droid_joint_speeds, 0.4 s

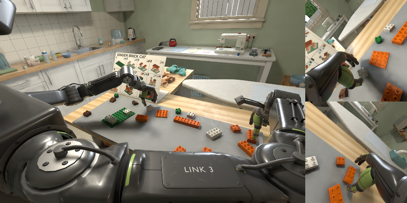R joints 85 64 -87 62 93 -49 -6, 600 -506 60, 2 1 -100, 100 5 2, 77, tips 15 1 125, 24 93 125, 6 93 125, -10 41 66, -21 40 59. L joints 67 14 -60 82 40 -78 37, 598 4 61, 3 0 -100, -94 33 -3, 45, tips 15 -17 124, 24 -77 125, 6 -77 125, -10 -40 66, -21 -39 59. Torso joints 375. Base. Camera 0 -407 490, 72 47 -51, 52 -86 -6

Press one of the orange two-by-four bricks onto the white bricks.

[0.00, 0.00, 0.00, 0.00, 0.00, 0.00, 0.00, 0.20, 0.000, 0.000, 0.000, 0.000, 0.000, 0.000, 0.000, 0.000, 0.000, 0.000, 0.000, 0.000, 0.000, 0.000, 0.000, -0.07, 0.01, -0.02, -0.02, -0.04, 0.08, -0.01, 0.59, 0.001, -0.014, -0.001, -0.001, 0.009, 0.000, 0.003, 0.007, 0.000, 0.000, 0.000, 0.000, 0.000, 0.000, 0.000, 0.000, 0.000, 0.000, 0.000]
